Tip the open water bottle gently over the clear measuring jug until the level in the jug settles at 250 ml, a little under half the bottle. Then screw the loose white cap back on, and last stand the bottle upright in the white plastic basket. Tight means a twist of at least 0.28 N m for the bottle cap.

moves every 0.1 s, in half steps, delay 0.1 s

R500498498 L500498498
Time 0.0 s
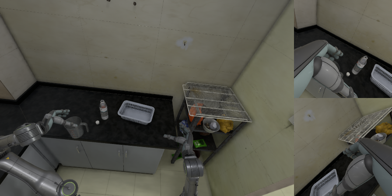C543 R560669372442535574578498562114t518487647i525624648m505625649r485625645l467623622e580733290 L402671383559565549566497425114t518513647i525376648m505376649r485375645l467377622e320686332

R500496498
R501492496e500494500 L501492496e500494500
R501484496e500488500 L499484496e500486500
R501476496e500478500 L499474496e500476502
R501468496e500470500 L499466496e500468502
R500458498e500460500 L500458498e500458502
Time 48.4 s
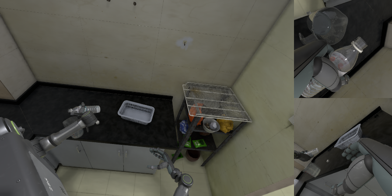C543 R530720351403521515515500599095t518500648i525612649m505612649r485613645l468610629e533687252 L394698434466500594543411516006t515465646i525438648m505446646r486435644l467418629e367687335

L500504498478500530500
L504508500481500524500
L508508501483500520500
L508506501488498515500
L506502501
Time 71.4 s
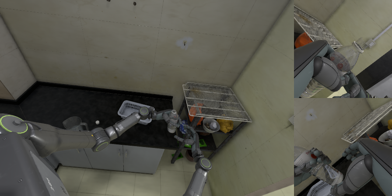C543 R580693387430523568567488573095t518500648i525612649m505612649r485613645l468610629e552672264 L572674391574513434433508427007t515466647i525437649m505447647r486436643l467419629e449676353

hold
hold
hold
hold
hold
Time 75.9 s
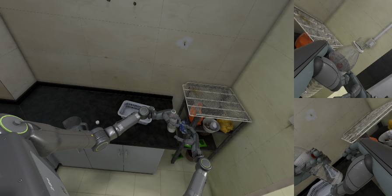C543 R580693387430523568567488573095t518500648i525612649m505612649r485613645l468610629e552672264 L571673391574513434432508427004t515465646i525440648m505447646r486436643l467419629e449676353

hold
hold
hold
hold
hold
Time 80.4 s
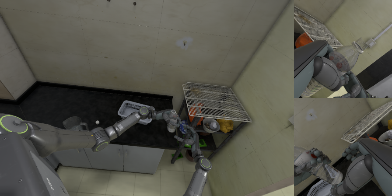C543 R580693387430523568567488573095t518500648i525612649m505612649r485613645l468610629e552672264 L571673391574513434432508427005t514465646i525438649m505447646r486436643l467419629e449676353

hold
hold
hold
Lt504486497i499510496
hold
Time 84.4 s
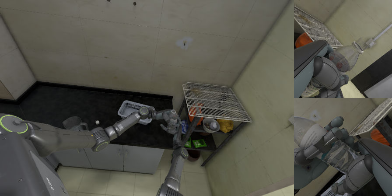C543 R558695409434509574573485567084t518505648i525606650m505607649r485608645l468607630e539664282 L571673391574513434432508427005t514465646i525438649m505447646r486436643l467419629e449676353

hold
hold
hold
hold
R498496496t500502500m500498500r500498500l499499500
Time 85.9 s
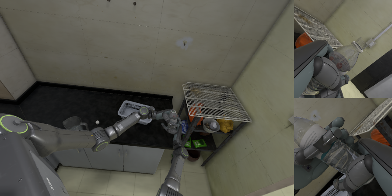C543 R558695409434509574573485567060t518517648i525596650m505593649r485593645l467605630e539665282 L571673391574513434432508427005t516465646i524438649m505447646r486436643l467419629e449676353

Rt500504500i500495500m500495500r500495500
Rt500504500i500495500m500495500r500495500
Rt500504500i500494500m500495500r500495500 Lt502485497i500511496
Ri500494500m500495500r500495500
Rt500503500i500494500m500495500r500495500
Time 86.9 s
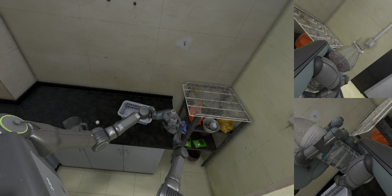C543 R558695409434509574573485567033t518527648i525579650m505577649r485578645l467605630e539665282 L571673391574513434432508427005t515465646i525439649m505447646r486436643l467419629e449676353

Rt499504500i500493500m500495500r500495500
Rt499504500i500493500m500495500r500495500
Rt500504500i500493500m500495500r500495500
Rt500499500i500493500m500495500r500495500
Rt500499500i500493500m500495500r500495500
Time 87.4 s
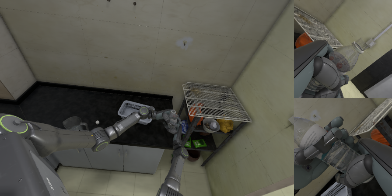C543 R558695409434509574573486567020t518532648i525569650m505569649r486570645l467605630e539664282 L571673391574513434433508427005t514465646i525439649m505447646r486436643l467419629e449676353

Ri500497499m500495500r500495500 Lt505485497
Rm500495500r500495500
Rm500495500r500495500
Rt500505499i500496499m500500499r500493500
Rt501511498i500493499m500500499
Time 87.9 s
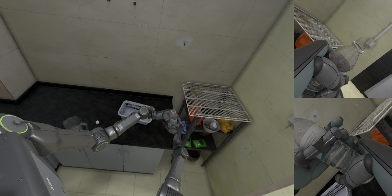C543 R558695409434509574573486567016t518530648i525566649m505562649r486563645l467605630e539664282 L571673391574513434433509427005t515466647i525439649m505447646r486436643l468419629e449676353

Rt501516496i500491497m500499498
hold
hold
Rt501509498
Ri499495499
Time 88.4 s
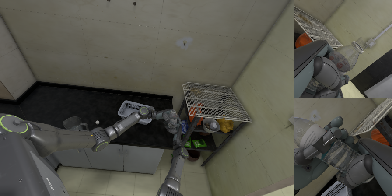C543 R558695409434509574573486567007t518537646i525562648m505562647r486559645l467605630e539664282 L571673391574513434433509427005t515466647i525439649m505447646r486436643l468419629e449676353

hold
hold
hold
hold
hold
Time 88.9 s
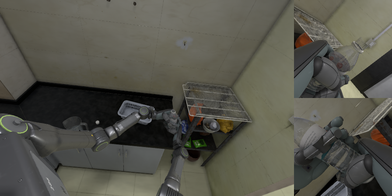C543 R558695409434509574573486567008t518537646i524564649m505562647r486559645l467605630e539664282 L571673391574513434433509427005t515466647i525439649m505447646r486436643l468419629e449676353

hold
hold
hold
hold
Ll498500501
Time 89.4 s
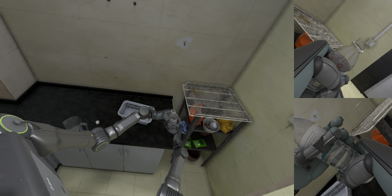C543 R558695409434509574573486567008t518537646i524564649m505562647r486559645l467605630e539664282 L571673391574513434433509427005t515466647i525439649m505447646r486436643l468419629e449676353

hold
Rt500510498i500492497 L498498498t503487497i499509496l499500500
Rt500512497i500491497m500499500l500501500 Lt501495499i499504499
Lt500501500i500499500l500500499
Rt501512497 Li500498501m500499500r500499500l500499500
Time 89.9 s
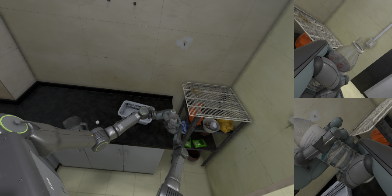C543 R558695409434509574573486567007t517537646i525563648m505561647r486559645l467606630e539664282 L571673391574513434433509427008t515468647i525438649m505447646r486436643l467419629e449676353

Li500499500m500498500r500498500l500498500
Lt501499500i500499500
Lt501500499i500498499m500497500r500497500l500496500
L500498498t502504500i500492500m500492501r500492500l500493500
Lt503508500i500485499m500486501r500489501l500491500
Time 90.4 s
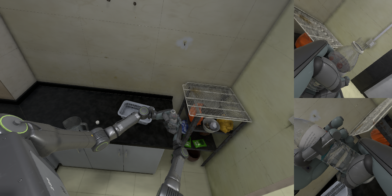C543 R558695409434509574573486567007t517537646i525563648m505561647r486559645l467606630e539664282 L571673391574514434433509427014t515470646i525434649m505443646r486432643l468415630e449676353

Lt503513501i500482500m500480502r500488501l500492500
Lt503516501i500484500m500477502r499487501l500491500
Lt502518500i500487501r499487500l499488500
Lt501517500i500489501m500482501r499487500l500490501
Lt499509500i500489500m500485500r500487500l500492500
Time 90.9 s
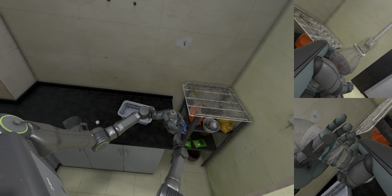C543 R558695409434509574573485567007t516537646i525563648m505561647r486559645l467606630e539665282 L571673391574514434433509427063t519493647i525411649m505415649r485411644l467398630e449676353

Lt499505500i500489500m500485500r500487500l501494499
Rt504512498 Lt499505501i500489500m500488500r500488500l500489496
Lt500508500i500489500m500488500r500489500l499487495
Lt500508500i500491500m500491500r500491500
Lt500504500
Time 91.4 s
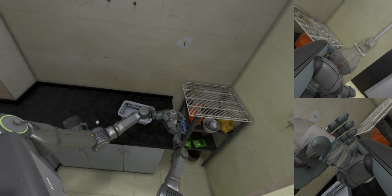C543 R558695409434509574573485567007t517537646i525563648m505561647r486559645l467606630e539665282 L571673391574514434432508427093t518504648i525394649m505393649r485393645l467383625e449676353

Lt500501500l500499500
Lt500498500l500503501
Ll500503501
Lt500497500l500503501
Ll501503502
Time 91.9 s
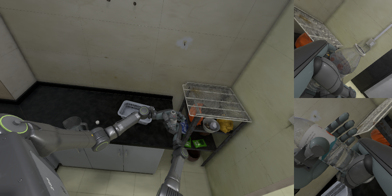C543 R558695409434509574573485567007t517537646i525563648m505561647r486559645l467606630e539665282 L571673391574514434432508427094t518503648i525392649m505392649r485391645l467385626e449676353

Lt500497500l501504502
Lt500497500
Lt500497500l500501500
Lt500497500l499500500
L492498503l499501501
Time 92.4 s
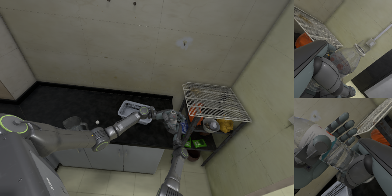C543 R558695409434509574573485567007t517537646i525563648m505561647r486559645l467606630e539665282 L571673391574514434432508427090t518499648i525392649m505392649r485391645l468389628e449676353

L483496510l500500501
L467492526
L451488540
L432486560
L416482574
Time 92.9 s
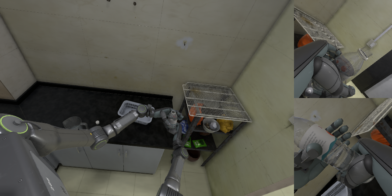C543 R558695409434509574573485567007t517537646i525563648m505561647r486559645l467606630e539665282 L565672396574514434432508427089t518498648i525392649m505392649r485391645l468390629e444676357

L412482578
L415482572
L430484558
L446488544
R498496496500500500500 L467492526
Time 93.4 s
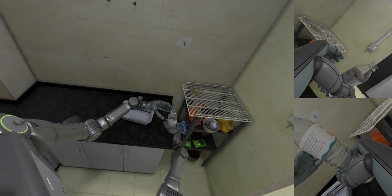C543 R557695409434509574573485567007t517537646i525563648m505561647r486559645l467606630e539665282 L551670410574514434432508427089t518498648i525392649m505392649r485391645l468390629e434673366

hold
L492496503
R500496496
hold
hold
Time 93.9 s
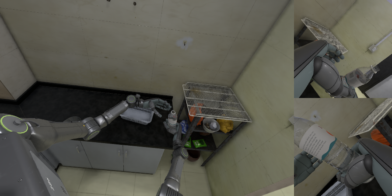C543 R558695409434509575573485567007t517537646i525563648m505561647r486559645l467606630e539664282 L548669412574514434432508427089t518498648i525392649m505392649r485391645l468390629e432673368

hold
R498496496
hold
Rt504513497i499491497
hold
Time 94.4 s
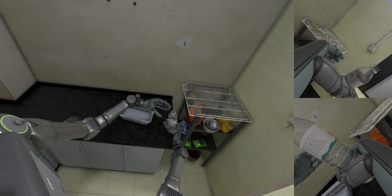C543 R558695409434509574573485567007t517537646i525563648m505561647r486559645l467606630e539665282 L548669412574514434432508427089t518498648i525392649m505392649r485391645l468390629e432673368

hold
hold
hold
hold
hold
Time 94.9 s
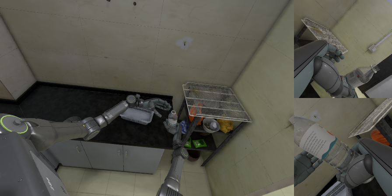C543 R558695409434509574573485567007t518537646i525563648m505561647r486559645l467606630e539665282 L548669412574514434432508427089t518498648i525392649m505392649r485391645l468390629e432673368

hold
hold
hold
hold
hold
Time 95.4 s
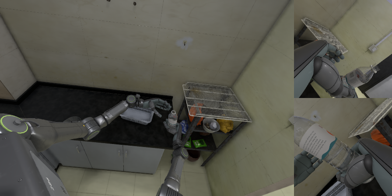C543 R558695409434509574573485567007t518537646i525563648m505561647r486559645l467606630e539665282 L548669412574514434432508427089t518498648i525392649m505392649r485391645l468390629e432673368

hold
hold
hold
hold
hold
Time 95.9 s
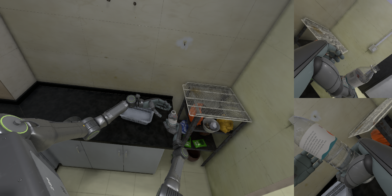C543 R558695409434509574573485567007t518537646i525563648m505561647r486559645l467606630e539665282 L548669412574514434432508427089t518498648i525392649m505392649r485391645l468390629e432673368

hold
hold
hold
hold
hold
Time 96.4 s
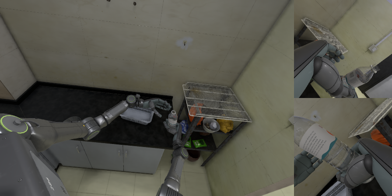C543 R558695409434509574573485567007t518537646i525563648m505561647r486559645l467606630e539665282 L548669412574514434432508427089t518498648i525392649m505392649r485391645l468390629e432673368

hold
hold
hold
hold
hold
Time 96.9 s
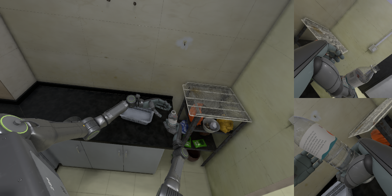C543 R558695409434509574573485567007t518537646i525563648m505561647r486559645l467606630e539665282 L548669412574514434432508427089t518498648i525392649m505392649r485391645l468390629e432673368

hold
hold
hold
Rt502512497
hold
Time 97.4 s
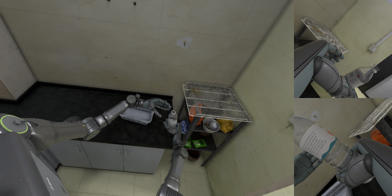C543 R558695409434509574573485567007t518537646i525563648m505561647r486559645l467606630e539665282 L548669412574514434432508427089t518498648i525392649m505392649r485391645l468390629e432673368

hold
hold
hold
hold
hold
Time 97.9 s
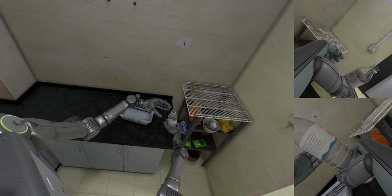C543 R558695409434509574573485567007t518537646i525563648m505561647r486559645l467606630e539665282 L548669412574514434432508427089t518498648i525392649m505392649r485391645l468390629e432673368

hold
hold
hold
hold
hold
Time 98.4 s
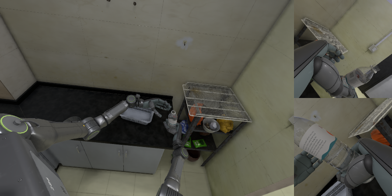C543 R558695409434509574573485567007t518537646i525563648m505561647r486559645l467606630e539665282 L548669412574514434432508427089t518498648i525392649m505392649r485391645l468390629e432673368

hold
hold
hold
hold
hold
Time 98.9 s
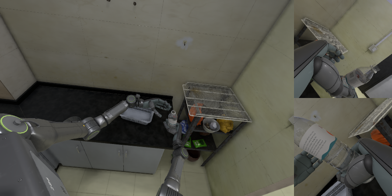C543 R558695409434509574573485567007t518537646i525563648m505561647r486559645l467606630e539665282 L548669412574514434432508427089t518498648i525392649m505392649r485391645l468390629e432673368

hold
hold
hold
hold
hold
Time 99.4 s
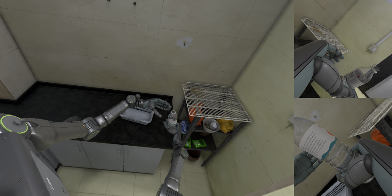C543 R558695409434509574573485567007t518537646i525563648m505561647r486559645l467606630e539665282 L548669412574514434432508427089t518498648i525392649m505392649r485391645l468390629e432673368

hold
hold
hold
hold
hold
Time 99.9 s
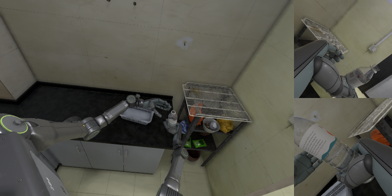C543 R558695409434509574573485567007t518537646i525563648m505561647r486559645l467606630e539665282 L548669412574514434432508427089t518498648i525392649m505392649r485391645l468390629e432673368

hold
hold
hold
hold
hold
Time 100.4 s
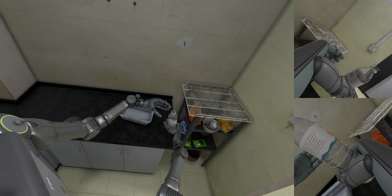C543 R558695409434509574573485567007t518537646i525563648m505561647r486559645l467606630e539665282 L548669412574514434432508427089t518498648i525392649m505392649r485391645l468390629e432673368

Rt502511498i499490496
hold
hold
hold
hold
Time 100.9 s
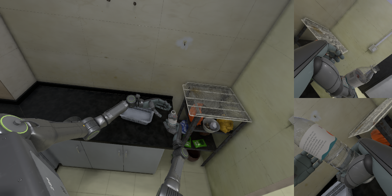C543 R558695409434509574573485567007t518537646i525561647m505561647r486559645l467606630e539665282 L548669412574514434432508427089t518498648i525392649m505392649r485391645l468390629e432673368

hold
hold
hold
hold
hold
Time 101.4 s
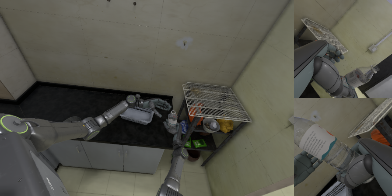C543 R558695409434509574573485567007t518537646i525561647m505561647r486559645l467606630e539665282 L548669412574514434432508427089t518498648i525392649m505392649r485391645l468390629e432673368

hold
hold
hold
hold
hold
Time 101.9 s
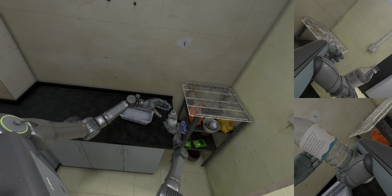C543 R558695409434509574573485567007t518537646i525561647m505561647r486559645l467606630e539665282 L548669412574514434432508427089t518498648i525392649m505392649r485391645l468390629e432673368

hold
hold
hold
Rt503513497i499493497
hold
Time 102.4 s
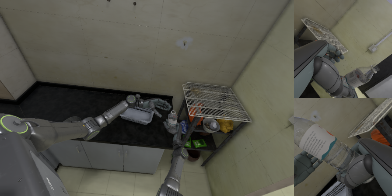C543 R558695409434509574573485567006t518537646i524561647m505561647r486559645l467606630e539665282 L548669412574514434432508427089t518498648i525392649m505392649r485391645l468390629e432673368

hold
hold
hold
hold
hold
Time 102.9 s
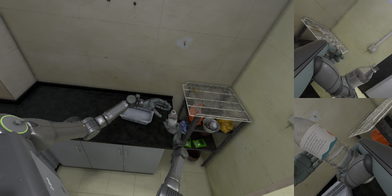C543 R558695409434509574573485567006t518537646i524560647m505561647r486559645l467606630e539665282 L548669412574514434432508427089t518498648i525392649m505392649r485391645l468390629e432673368

hold
Li500499500
Lt499503500i500496500m500498500r500507500l499500500
Lt499508501i501493501m501492501r501533491l502519503
Lt500513500i502487500m502487501r502557465l506551491
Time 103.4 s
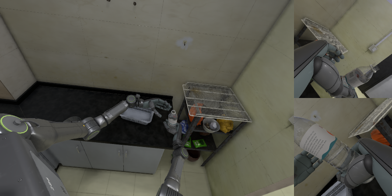C543 R558695409434509574573485567006t518537646i524560647m505561647r486559645l467606630e539665282 L548669412574514434432508427095t518501648i526387650m505389649r485401644l468394630e432673368

Lt500512499i502492500m503487500r503551443l508563461
Ri500494499 Li502493498m502491499r502528445l504540444
Li501497499r501507472l502513455
Lr500501494l499497479
Lr500500497l500499493
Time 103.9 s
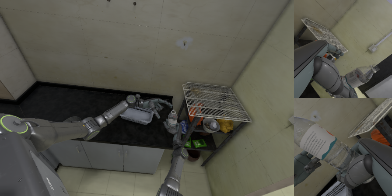C543 R558695409434509574573485567007t518537646i524563649m505561647r486559645l467606630e539665282 L548669412574514434432508427114t518513647i528376648m508376649r488453583l475454577e432673368

Rt502512498 Lr500500497l500499496
Lt500498501i500501501m500501500r500499495l501500497
Rt502511498 L494500499500500502500t500491501i500507501m500504500
L483502504500500504500t500488501i500511501m500508500
L464508512501498510500t500486500i500511500m500510500
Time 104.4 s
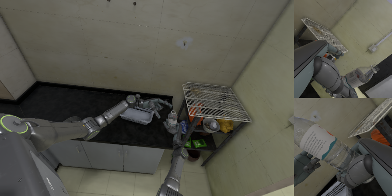C543 R558695409434509574573485567008t517536647i524563649m505561647r486559645l467606630e539665282 L548670412573514434432508427106t518505648i528383651m507379649r488452579l475453571e432673368

Rt502510498i500492497 L443512519502496516500t500489500m500511500
Rm500501500 L418520528501492524500t500489500i500505499m500511500
L397526536502490532500t500489500i500507499m500511500
R502496498 L378532542501486538500t500489500i500510500m500511500
R508498499496502498500 L368536544503484543500t500489500i500511500m500511500
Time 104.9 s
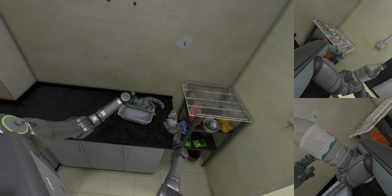C543 R558695409434509574573485567008t517536647i525562648m505562647r486559645l467606630e539665282 L533674418574527438436498423074t518488648i528396649m507396649r488452579l475453571e418674370

R514498500496504498500 L362538542502482547500t500491500i500511500m500511500
R518500498495506495500 L362538540502480547500t500498500i500511500m500510500
R520498498495506495500 L363538536502478547500t500499500i500505500m500505500
R522498499493506495500 L365540532502476547500t500503500i501500500m501500500
R522498501 L368540528502474547500t500496500i500501500m500501500l500500499
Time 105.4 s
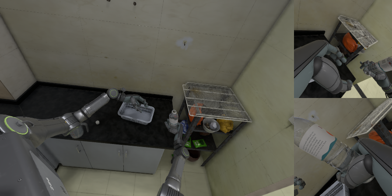C543 R561695409436512576575486565008t517536647i525562648m505562647r486559645l467606630e540664282 L507683427570549448450481415055t518481648i528408649m508408649r488452579l475453571e397672373

R520498500492504497500 L370540526502474547500t500499500i500502500l500501500
R516498500494504497500 L374538523502472547500t500499500i500501500m500501500
R510498499 L375538521503472545500t500494500i500504500m500503500r500500499l500500499
L377538519503470545500t500499500i500501500m500501500r501500500l501500500
L379538517503470543500t500495500i500503500m500502500
